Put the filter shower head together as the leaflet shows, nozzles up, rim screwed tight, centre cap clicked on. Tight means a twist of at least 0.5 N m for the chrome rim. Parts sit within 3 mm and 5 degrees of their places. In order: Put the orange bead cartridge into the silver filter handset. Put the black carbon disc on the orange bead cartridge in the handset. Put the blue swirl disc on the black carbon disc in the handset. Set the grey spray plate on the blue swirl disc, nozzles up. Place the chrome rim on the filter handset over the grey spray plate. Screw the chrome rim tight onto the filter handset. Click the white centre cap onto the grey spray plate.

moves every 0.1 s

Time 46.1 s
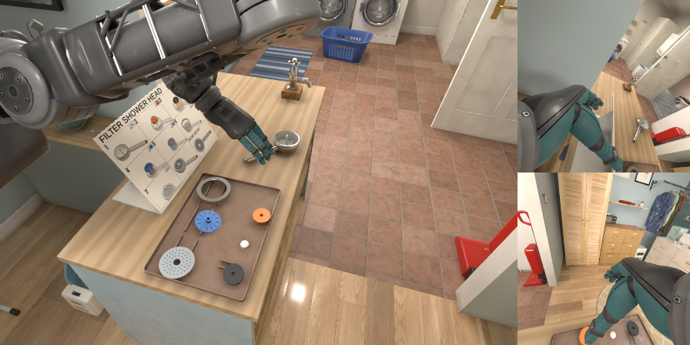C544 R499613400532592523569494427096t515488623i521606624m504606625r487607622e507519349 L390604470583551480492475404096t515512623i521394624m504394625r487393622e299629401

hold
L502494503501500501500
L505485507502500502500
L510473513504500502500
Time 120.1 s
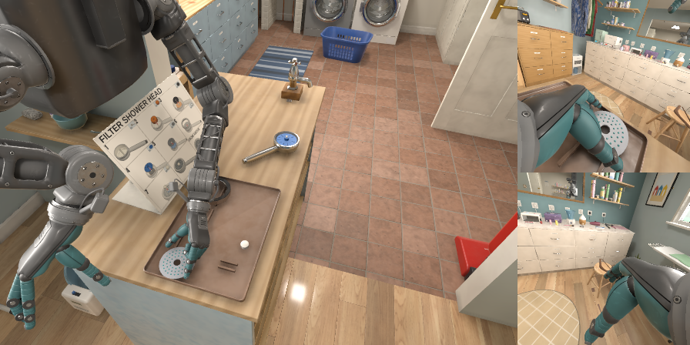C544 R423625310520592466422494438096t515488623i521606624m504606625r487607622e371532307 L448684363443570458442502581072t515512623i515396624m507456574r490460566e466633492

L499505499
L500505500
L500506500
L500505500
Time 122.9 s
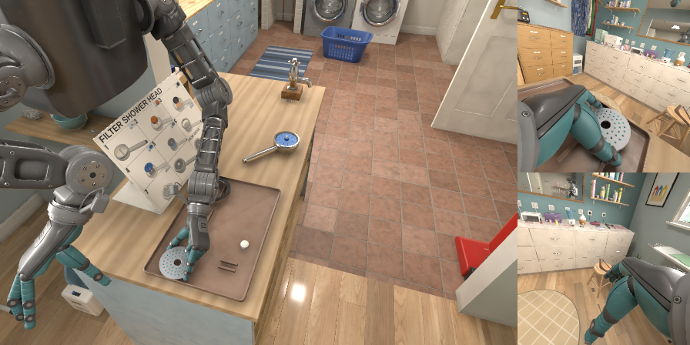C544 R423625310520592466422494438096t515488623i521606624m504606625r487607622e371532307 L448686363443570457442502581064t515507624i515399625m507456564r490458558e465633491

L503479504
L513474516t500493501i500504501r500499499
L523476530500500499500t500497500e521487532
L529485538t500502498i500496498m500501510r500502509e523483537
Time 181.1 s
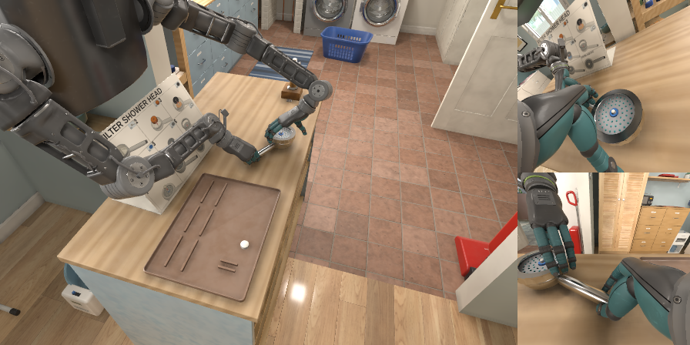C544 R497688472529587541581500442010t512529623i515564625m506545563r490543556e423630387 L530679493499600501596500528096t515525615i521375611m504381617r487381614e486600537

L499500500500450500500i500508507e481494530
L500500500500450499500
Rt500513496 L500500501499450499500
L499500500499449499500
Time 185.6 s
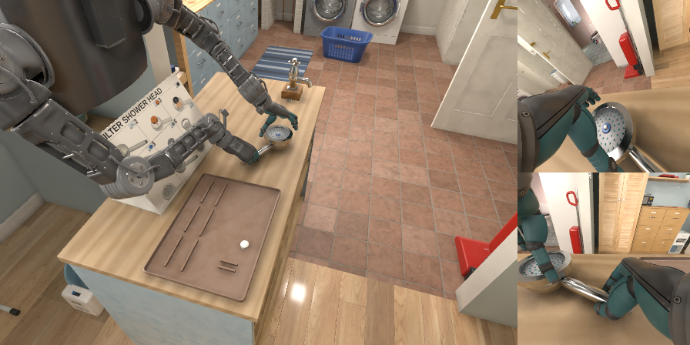C544 R497688472529587541581500442010t515530624i515563625m506545563r490543556e423630387 L522677497499600500406499466096t515525616i521382616m504381617r487381614e448606562

L501507502
L501507501
L500505500
hold
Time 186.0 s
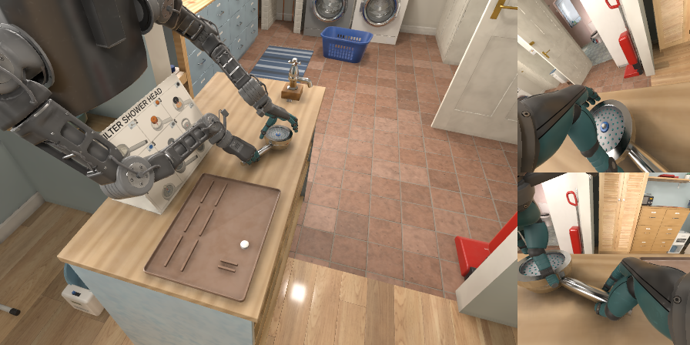C544 R497688472529587541581500442010t515530624i515563625m506545563r490543556e423630387 L523679497499600500406499466096t515525616i521382616m504381617r487381614e448607562

hold
Lt500499501i500504503m500503502r500503502
L500500500500501500500t500496503i500506504m500504504r500504503
L500500501500503500500i500506504m500504503r500504503
L499500501500503500500t500496502i500507504m500505503r500504503
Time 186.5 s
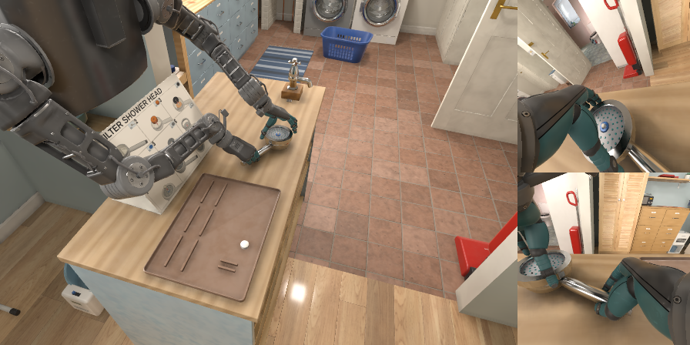C544 R497688472529587541581500442010t515530624i515563625m506545563r490543556e423630387 L522679497499600500405499468096t515522618i521387620m504385621r487384616e448606562

L500500501500503499500t500497501i500507503m500506503r500505503
L500500500500503499500t500498501i500507503m500505503r500505503
L500499500500504500500t500498501i500501500m500505502r500505503
L500500499500509501500t500503499m500505502r500505502
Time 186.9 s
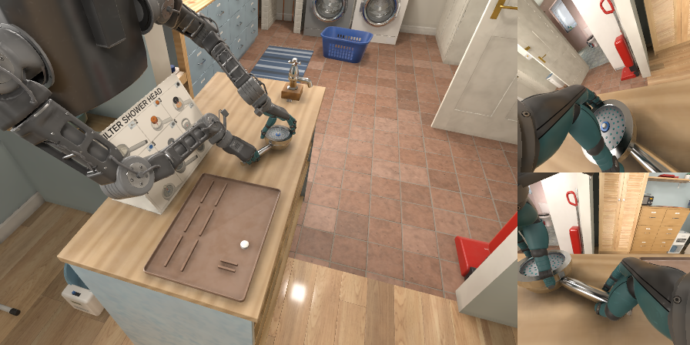C544 R497688472529587541581500442010t515529624i515563625m506545563r490543556e423630387 L522679498500600500404500473096t515519619i521392623m504391624r487390620e448604563

L500501500500515500500t500503498m500505501r500505502
L500502500500526500500i501499500m500504501r500505501
L499502500500538500500m500506500r500506500
L499501500500542500500t500495502i500502501m500502501r500503500
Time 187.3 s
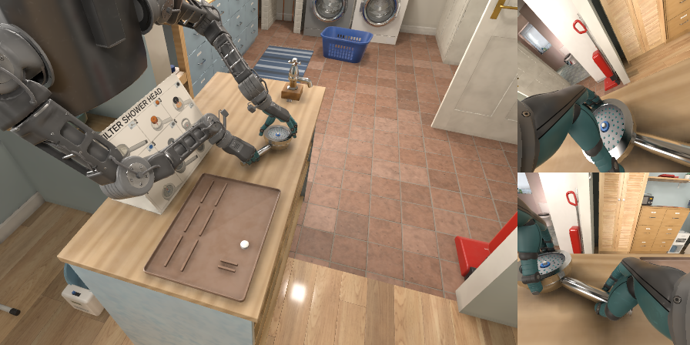C544 R497688472529587541581500442010t515529624i515563625m506545563r490543556e423630387 L522680497500600500401500511096t515522617i521390622m504396625r487397622e452592569

L499500500500539501500t500489504i500506502m500504501
L499500499499532501500t500484505i500510503m501505501r500499500
L499501500499524500500m501507501
L499501500500519500500t500488503i500511504m501509501r500502500
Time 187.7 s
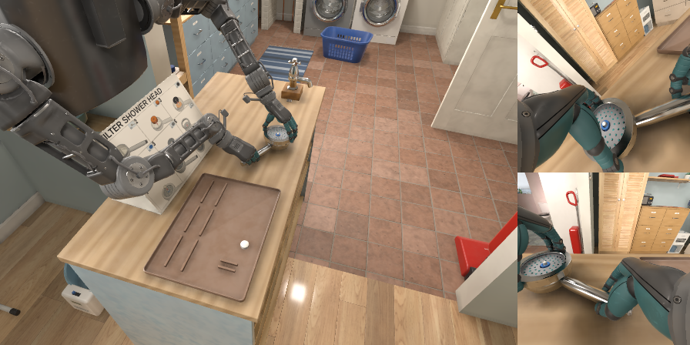C544 R497688472529587540581500442010t515530624i515563625m506545563r490543556e423630387 L522680497500600500415500553096t515515621i521391622m503395625r487398622e458579570

L499502500500517501500i500512504m501510501
L499502500500517501500r500501500
L499502501500518500500t499490502
L499502501500518500500
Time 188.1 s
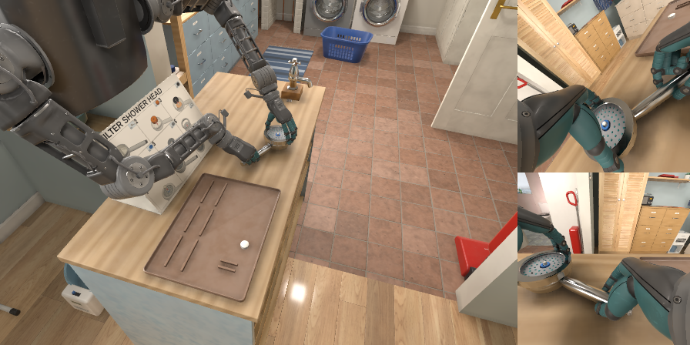C544 R497688472529587541581500442010t515530624i515563625m506545563r490543556e423630387 L522680497500600500435500576096t516515621i521390622m503395625r487399622e461576570

L499502501500517501500
L498503501501517501500
L498503500501518501500
L497503500501520501500
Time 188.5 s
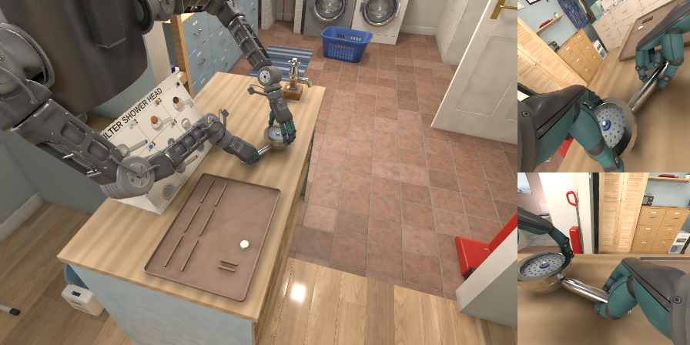C544 R497688472529587541581500442010t515529624i515563625m506545563r490543556e423630387 L522680498501600500456500590096t516514621i521390622m503395625r487399622e462577569

L497502501500524501500t497490502i499514504
L497503501501530502500
L498503501501538502500
L498502501501544501500
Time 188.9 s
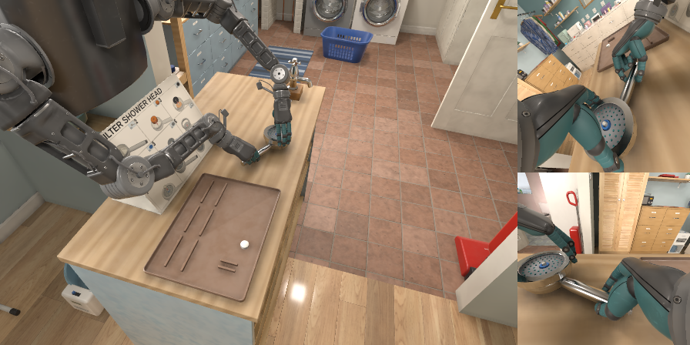C544 R497688472529587541581500442010t515530624i515563625m506545563r490543556e423630387 L522680498501600500498500600096t516515621i521391622m503395625r487399622e463585566

L498503502501546501500
L498503502501546501500
L499502502502546501500t497491502i500513504m501511501
L499502502503547500500
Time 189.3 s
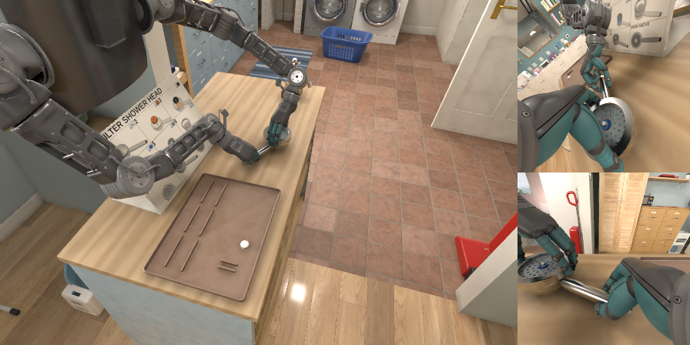C544 R497688472529587541581500442010t515529624i515563625m506545563r490543556e423630387 L522680498500600498561502579096t516514621i521390622m503394625r487399622e470597557

L500502502503547500500
L501502503502546500500
L501502503502546500500
L501502502503546499500
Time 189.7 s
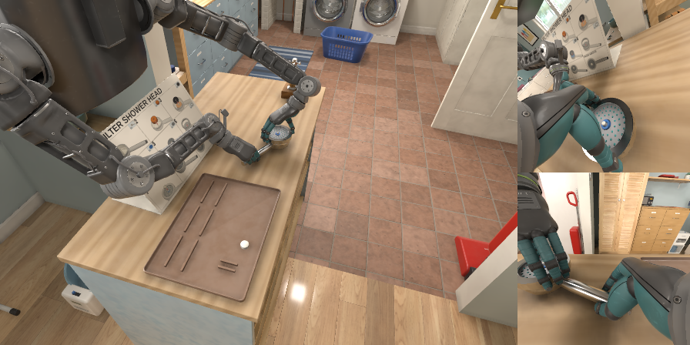C544 R497688472530586541581500442009t516530624i515563625m506545563r490543556e423630387 L522680498499600497598501522096t514514621i521390622m503394625r487399622e478602546

L502501501503546499500t499492501i500514504m502512501r500503501
L502501501502546499500
L502501501502546499500
L502501501502539499500
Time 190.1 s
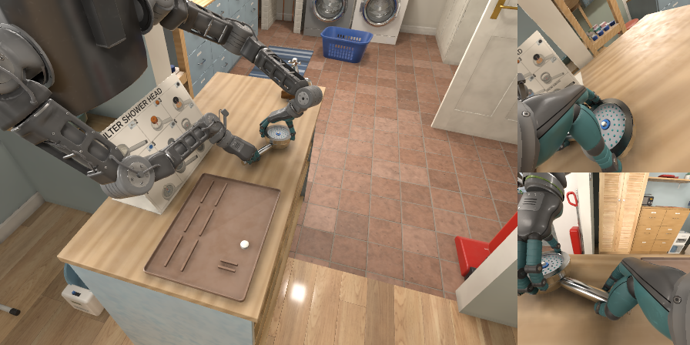C544 R497688472530586541581500442009t516530624i515563625m506545563r490543556e423630387 L522680498499600499590500456096t513514621i521391622m503395625r487400622e483602540

L502501501501525499500t502492502
L502500501501512499500
L502500501501505499500
hold
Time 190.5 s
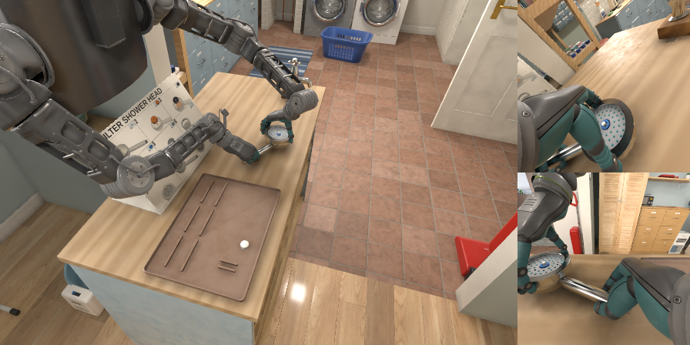C544 R497688472530586541581500442009t517530624i515563625m506545563r490543556e423630387 L522680498499600499576500435096t514515621i521392623m503395625r487400622e483602539

hold
L500500500500500500500
hold
Rt499514496i502484495
Lt502491502i498512503m501510501r501500500
L500500500500500500500
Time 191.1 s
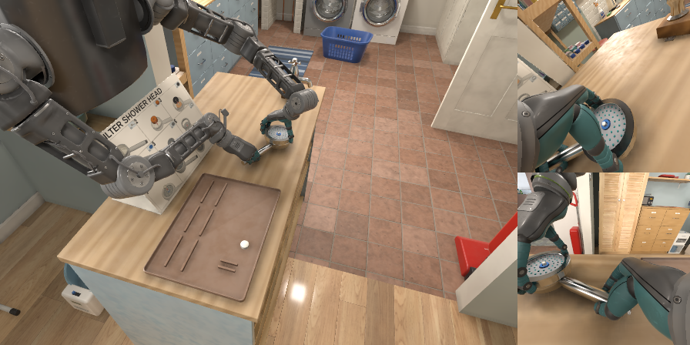C544 R497688472530586541581500442009t517530624i515563625m506545563r490543556e423630387 L522680498498600498576500435096t515516621i521392623m503395625r487400622e483601540

hold
hold
hold
L502500501502498499500t500493502i500508503m501508501
L502501502502496498500t500498500i500503501m500503500e503497499
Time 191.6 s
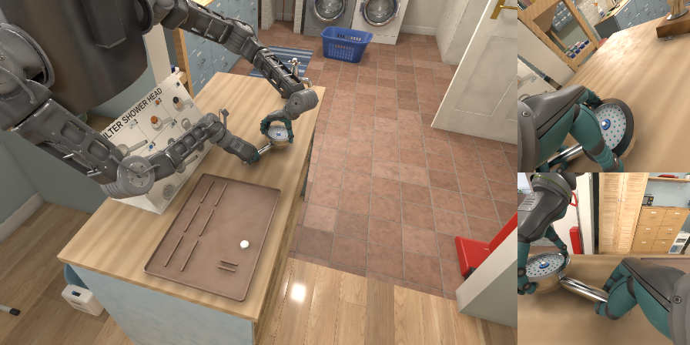C544 R497688472530586541581500442009t516530624i515563625m506545563r490543556e423630387 L522680498498600498576500435096t515516621i521392623m503395625r488400622e483602539

L502501502502496498500t501501499i500499499m500499500r500499500
L502500501501495499500t502503498i500498498m500497499r500497500e504495500
L502498500501491499500t501505498i500495497m501495499r500496500e505493500
L501494500501487499500t502510495i500490494m501486492r500486494
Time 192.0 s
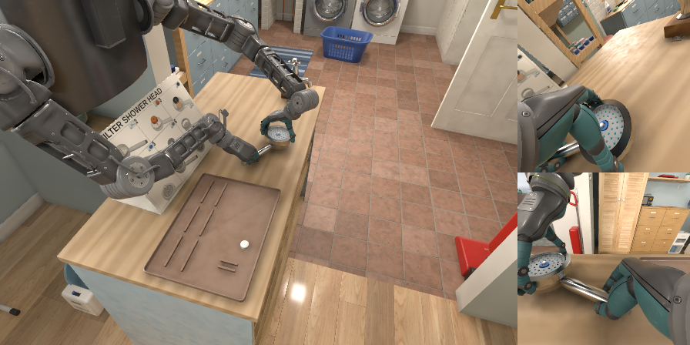C544 R497688472529587540581500442009t516530624i515563625m506545563r490543556e423630387 L522680498500600500582500442096t515519619i521389621m503391624r487397622e485599540

L500492501500484500500t499506497i500493496r501486493e501493504
L499492500500480500500t497502498m500493495r500489494
L500494500500469500500t500499500m500499499r500494496
L499499501500457500500
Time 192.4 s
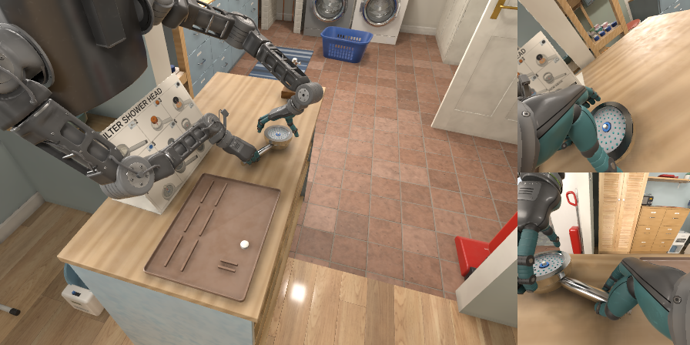C544 R497688472529587540581500442009t516530624i515563625m506545563r490543556e423630387 L522677498500600500596500472096t513525616i521382617m504380617r488382615e484597542

L499500501500450500500
L499500500500449500500
L499500500499449500500
L499500500499450500500
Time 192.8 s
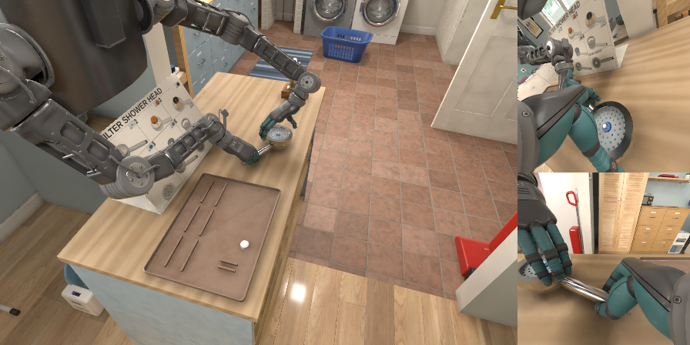C544 R497688472529587541581500442009t516530624i515563625m506545563r490543556e423630387 L522677498500600500589500546096t515524616i521382617m504381617r488381614e478596551

L500500501500450500500
L500500500500450499500
L500500500499450499500
L499500499499452499500
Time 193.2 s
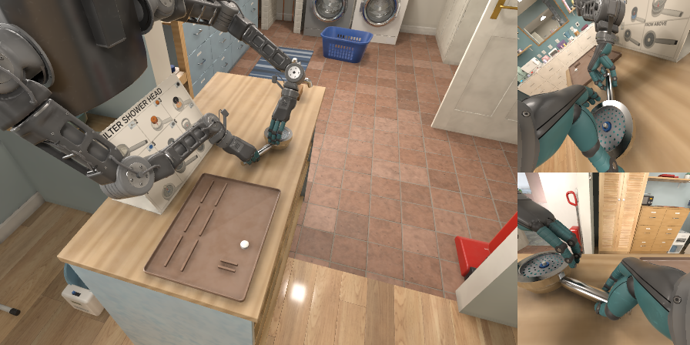C544 R497688472529587541581500442009t516530624i515563625m506545563r490543556e423630387 L522677498500600501542499591096t515524616i521382617m504381617r488381613e468587562

L500499499499461499500
Rt499514496 L500499499499470499500
L500500499499477499500
L499501499500482500500
